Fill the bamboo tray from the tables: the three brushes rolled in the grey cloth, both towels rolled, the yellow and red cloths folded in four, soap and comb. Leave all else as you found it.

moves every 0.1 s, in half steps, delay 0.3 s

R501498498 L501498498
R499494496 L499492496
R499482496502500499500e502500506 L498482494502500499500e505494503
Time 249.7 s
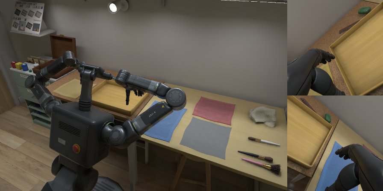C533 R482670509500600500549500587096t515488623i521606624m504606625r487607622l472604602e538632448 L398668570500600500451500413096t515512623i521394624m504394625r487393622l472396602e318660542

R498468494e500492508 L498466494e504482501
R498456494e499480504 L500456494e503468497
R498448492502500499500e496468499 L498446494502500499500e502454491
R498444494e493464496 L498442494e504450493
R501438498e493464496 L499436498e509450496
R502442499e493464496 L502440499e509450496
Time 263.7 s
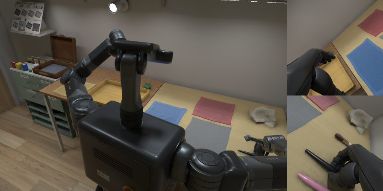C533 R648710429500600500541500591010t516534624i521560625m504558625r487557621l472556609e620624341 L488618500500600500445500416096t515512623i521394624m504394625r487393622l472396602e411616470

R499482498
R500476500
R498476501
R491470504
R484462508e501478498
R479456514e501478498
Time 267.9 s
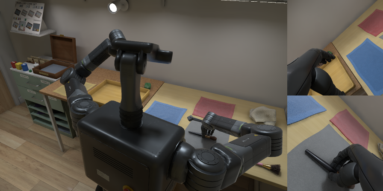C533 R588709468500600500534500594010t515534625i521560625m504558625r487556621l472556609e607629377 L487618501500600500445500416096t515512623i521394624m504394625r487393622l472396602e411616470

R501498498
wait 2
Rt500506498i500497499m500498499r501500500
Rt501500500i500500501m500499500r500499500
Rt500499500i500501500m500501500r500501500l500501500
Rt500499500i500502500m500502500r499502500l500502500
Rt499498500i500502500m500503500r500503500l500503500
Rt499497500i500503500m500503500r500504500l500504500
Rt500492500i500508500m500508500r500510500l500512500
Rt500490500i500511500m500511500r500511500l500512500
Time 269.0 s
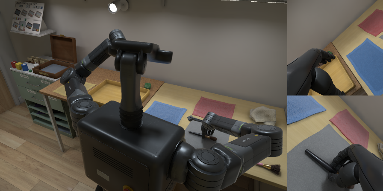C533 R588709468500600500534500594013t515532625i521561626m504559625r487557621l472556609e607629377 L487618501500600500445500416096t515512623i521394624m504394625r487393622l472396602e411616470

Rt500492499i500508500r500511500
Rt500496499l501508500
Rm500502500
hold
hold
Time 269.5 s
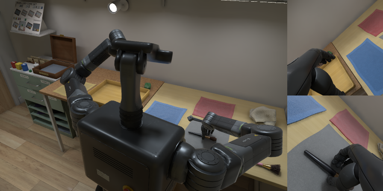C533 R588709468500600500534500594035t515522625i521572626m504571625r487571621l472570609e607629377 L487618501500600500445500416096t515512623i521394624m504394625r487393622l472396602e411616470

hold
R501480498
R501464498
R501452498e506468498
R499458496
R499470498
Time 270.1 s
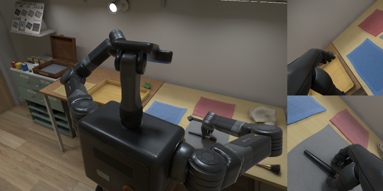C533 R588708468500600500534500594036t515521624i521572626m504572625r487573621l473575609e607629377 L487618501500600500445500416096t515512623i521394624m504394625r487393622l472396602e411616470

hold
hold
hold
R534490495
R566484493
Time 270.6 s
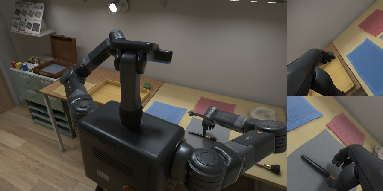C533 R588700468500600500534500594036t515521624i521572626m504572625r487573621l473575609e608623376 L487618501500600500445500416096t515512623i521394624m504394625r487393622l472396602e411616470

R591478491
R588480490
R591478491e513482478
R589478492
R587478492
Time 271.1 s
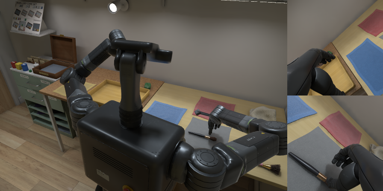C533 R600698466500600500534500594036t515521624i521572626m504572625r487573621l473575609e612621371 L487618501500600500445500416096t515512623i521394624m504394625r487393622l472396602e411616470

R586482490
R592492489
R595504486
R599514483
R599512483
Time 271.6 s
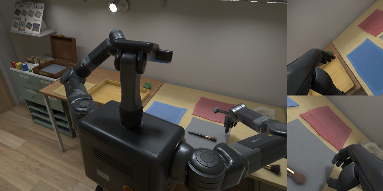C533 R620694465500600500534500594036t515521624i521572626m504572625r487573621l473575609e613619367 L487618501500600500445500416096t515512623i521394624m504394625r487393622l472396602e411616470

R597514483
R595512484
R585510486
R573508487
R563506490
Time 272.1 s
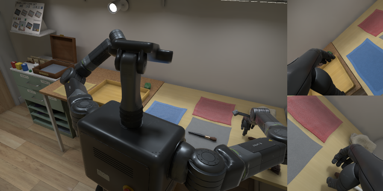C533 R644696461499600500535500594036t515521624i521572626m504572625r487573621l473575609e613626367 L488618501500600500445500416096t515512623i521394624m504394625r487393622l472396602e411616470

R551506491
R527504493
hold
hold
R503496495
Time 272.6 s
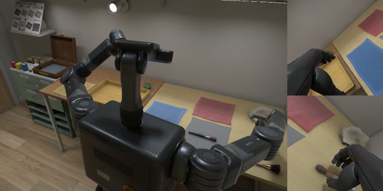C533 R662699458499600501534500594036t515521624i521572626m504572625r487573621l473575609e604633380 L488618500500600500445500416096t515512623i521394624m504394625r487393622l472396602e411616470

hold
hold
hold
hold
R499496496e507500494
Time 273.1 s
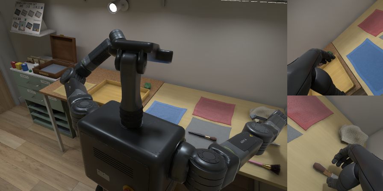C533 R663699458500600500535500594036t515521624i521572626m504572625r487573621l473575609e601633384 L487618501500600500445500416096t515512623i521394624m504394625r487393622l472396602e411616470

R499494496e521500478 L499504498e507512504
Re536502462 L499512498e512528507
Re541504458 L501522498e515540511
Re539508461 L501528498e518548512
R499494498e539510465 L500534500e518554514
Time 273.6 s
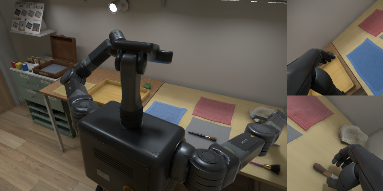C533 R663699458500600500534500594036t515521624i521572626m504572625r487573621l473575609e603633382 L487619501500600500445500416096t515512623i521394624m504394625r487393622l472396602e411617470

Re536512470 L498538501e516556514
Re530514474 L499540498e516556514
R498496499e527516478 L499538496e516554514
Re523516484 L499534496e516550514
R499498498e517514487 L497528497e516544512
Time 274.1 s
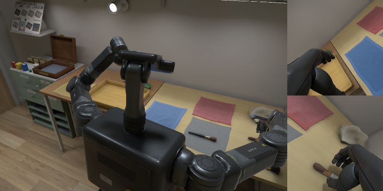C533 R663699458500600500534500594036t515521624i521572626m504572625r487573621l473575609e612635372 L488628501500600500445500416096t515512623i521394624m504394625r487393622l472396602e415629473

R499498498e513512493 L499520496e513534511
R499500496e507510496 L497512497e512524507
Re502506499 L497502497e510514506
hold
L499498498
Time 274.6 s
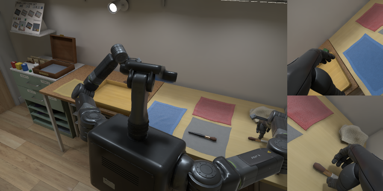C533 R663699458500600500534500594036t515521624i521572626m504572625r487573621l473575609e618639368 L488635501500600500445500416096t515512623i521394624m504394625r487393622l472396602e418641476

hold
hold
hold
R512508497
R525518493
R533526493
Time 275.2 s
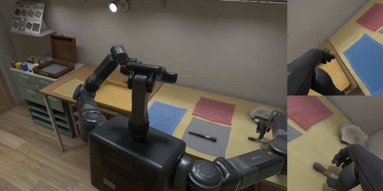C533 R663699457500600500534500594036t515521624i521572626m504572625r487573621l473575609e618639367 L487635501500600500445500416096t515512623i521394624m504394625r487393622l472396602e419643476

R531524494
R520522497
R507518496
R499516498
R499516496
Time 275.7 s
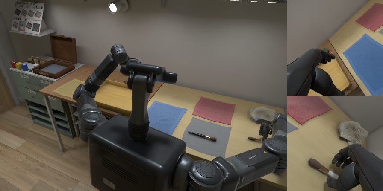C533 R669704457500600500534500594036t515521624i521572626m504572625r487573621l473575609e616643372 L488635501500600500445500416096t515512623i521394624m504394625r487393622l472396602e419643476

R498518499
R498516499
R498510499
hold
hold
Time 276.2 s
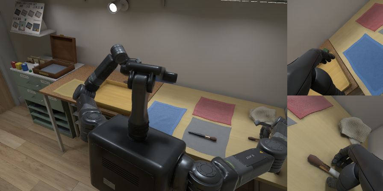C533 R670709456500600500534500594036t515521624i521572626m504572625r487573621l473575609e614647375 L487635501500600500445500416096t515512623i521394624m504394625r487393622l472396602e419643476

hold
hold
Ri501500500
R497500497
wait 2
R498500499498500501500
hold
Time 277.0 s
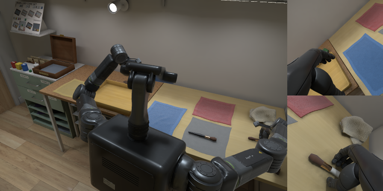C533 R670710456500600501534500594036t515521624i521572626m504572625r487573621l473575609e614647375 L487635501500600500445500416096t515512623i521394624m504394625r487393622l472396602e419643476

Rt500502500i500497500m500497500r500498500l500498500
Rt500504500i500495500m500495500r500496500l500496500
Rt500504500m500495500r500496500
Rt500504500i500494500m500495500r500496500l500496500
R497500497t500503500i500494500m500495500r500496500l500495500
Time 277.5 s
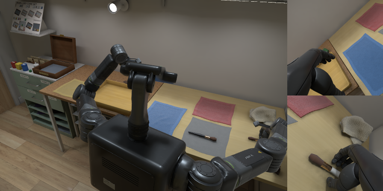C533 R670710456500600500535500594035t515521624i521572625m504572625r487572621l473574609e614647376 L487635501500600500445500416096t515512623i521394624m504394625r487393622l472396602e419643476

Rt500503500i500494500m500495500r500496500
Rt500503500i500493499m500495500r500496500l500495500
Rt500504500i500493499m500495500r500496500l500495500
Ri500493499m500495500r500496500l500494500
Rt500504500m500495500r500496500l500494500
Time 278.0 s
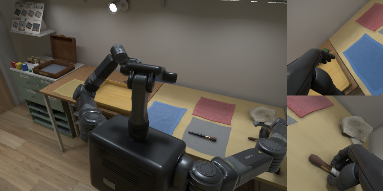C533 R670710456500600500535500594022t515527624i521565626m504563625r487565621l473567610e614647376 L487635501500600500445500416096t515512623i521394624m504394625r487393622l472396602e419643476

Rt500504500i500496500m500495500r500496500l500494500
Rt500499500i500496500m500499500r500496500l500494500
Rm500501500r500496500l500494500
Rt500504499i499500500m500498499r500493500
Rt500510498i499499499m500497499
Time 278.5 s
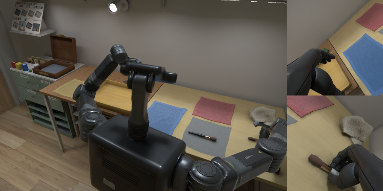C533 R670710456500600500535500594012t515530625i522558625m504557626r487560621l473559610e614647376 L487635501500600500445500416096t515512623i521394624m504394625r487393622l472396602e419643476

Rt501512498i499498499
Rr501499500
Ri500495499m500497499r501499500
Rt500509497i500495498
Rt499509497r500498499
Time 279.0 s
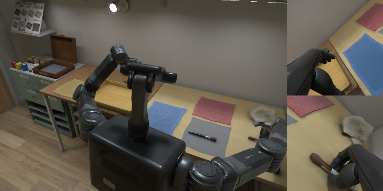C533 R670710456500600500534501594010t516531625i521557625m504556625r487553622l472553610e614647376 L487635501500600500445500416096t515512623i521394624m504394625r487393622l472396602e419643476

hold
hold
R498492499
R498484499
R498476499
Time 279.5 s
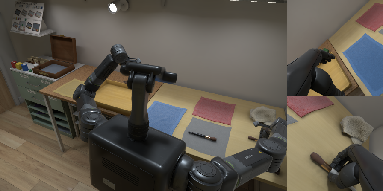C533 R670710456500600500534501594010t516531624i521557625m504556625r487553622l472553610e614647376 L487635501500600500445500416096t515512623i521394624m504394625r487393622l472396602e419643476

R496472499
R478464502
R458456505
R446452506
R440454507e516458467
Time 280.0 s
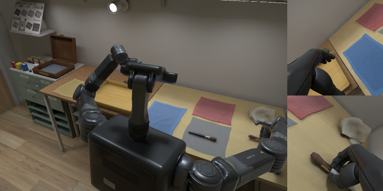C533 R670707456500600500534500594010t516531624i521557625m504556625r487553622l472553610e615645374 L488635501500600500445500416096t515512623i521394624m504394625r487393622l472396602e419643477

R429470504500502500500
R416486501
R406498497500502500500
R404500498
R404500498t498509498i500496499
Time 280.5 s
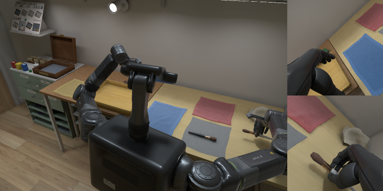C533 R655697458500600500535500594010t516531624i521557625m504556625r487553622l472553610e620635362 L487635501500600500445500416096t515512623i521394624m504394625r487393622l472396602e419643477

R405500500501502502500e500484494
R404498498e499484502
R405498500500502500500e498488507
R407500499500502500500e497496511
R407502499e494496518
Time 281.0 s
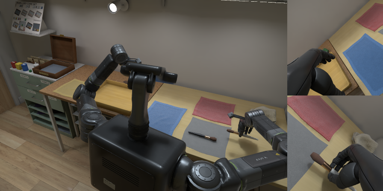C533 R631698459500600500536500593010t516531625i521557625m504556625r487553622l472553610e621631359 L487635501500600500445500416096t515512623i521394624m504394625r487393622l472396602e419643477

R407500499501502502500
R404500498
R406500497498502501500
R407498499498502501500
R407498499e485498539
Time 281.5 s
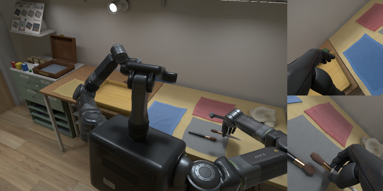C533 R608698459500600500538500593010t516531625i521557625m504556625r487553622l472553610e620630363 L487635501500600500445500416096t515512623i521394624m504394625r487393622l472396602e419643476

R413500498500502500500e484498541
R443498496e489498528
Re495500512
hold
R501500498501500502500
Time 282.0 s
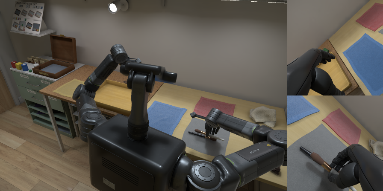C533 R586699460500600500539500592010t516531625i521557625m504556625r487553622l472553610e617630372 L487636501500600500445500416096t515512623i521394624m504394625r487393622l472396602e419643477

hold
hold
R492512502500496500500
R483526505500492500500
R477536506500490500500
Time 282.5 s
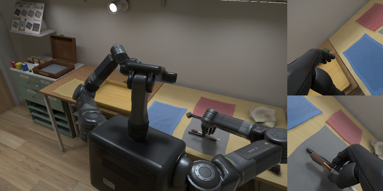C533 R585699460500600500540500592010t516531625i521557625m504556625r487553622l472553610e617630372 L487635501500600500445500416096t515512623i521394624m504394625r487393622l472396602e419643476

R479534506500490500500t497509498
R486528502
R494522500
R499516498502500499500
R499516498
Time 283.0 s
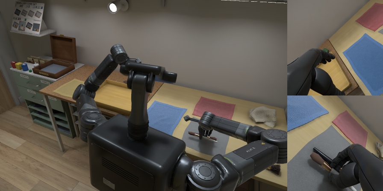C533 R581706461500600499533501594010t515531625i521557625m504556625r487553622l472553610e615635375 L487635501500600500445500416096t515512623i521394624m504394625r487393622l472396602e419643476

hold
hold
hold
hold
R501498498
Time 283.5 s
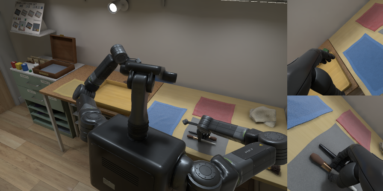C533 R580710461500600500533500594010t515531625i521557625m504556625r487553622l472553610e615637375 L487635501500600500445500416096t515512623i521394624m504394625r487393622l472396602e419643476

hold
R504498499
hold
hold
hold
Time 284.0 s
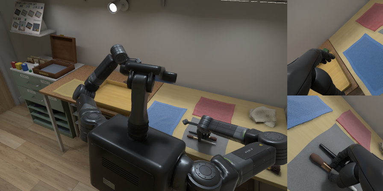C533 R580710461500600500533500594010t515531625i521557625m504556625r487553622l472553610e615637375 L487635501500600500445500416096t515512623i521394624m504394625r487393622l472396602e419643476

hold
Rt499505498i500498499m500499499r500499500
Rt501500500i500499500m500499500r500499500
Rt500499500i500501500m500501500r500501500l500501500
Rt500499500i500502500m500502500r500502500l500502500
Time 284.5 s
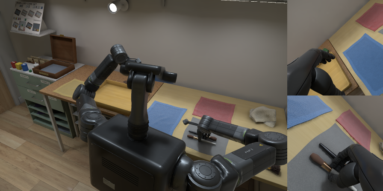C533 R581710461500600500533500594010t515531625i521557625m504556625r487553622l472553610e615637375 L487635501500600500445500416096t515512623i521394624m504394625r487393622l472396602e419643476

Rt499498500i500503500m500503500r500503500l500503500
Rt499497500i500503500m500503500r500504500l500504500
Rt500493500i500508500m500510500r501509499l500511500
Rt500496499i500508500m500510500r501509499l500514500
Rt500498499r500510500
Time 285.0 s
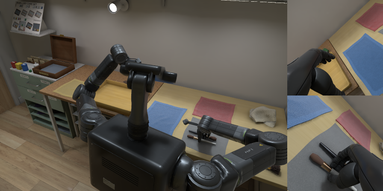C533 R581710461500600500533500594014t515529625i521559625m504558625r487555622l472555610e615637375 L487635501500600500445500416096t515512623i521394624m504394625r487393622l472396602e419643476

Rm500503500l500507500
Rt500501500
hold
Rr500501500
hold
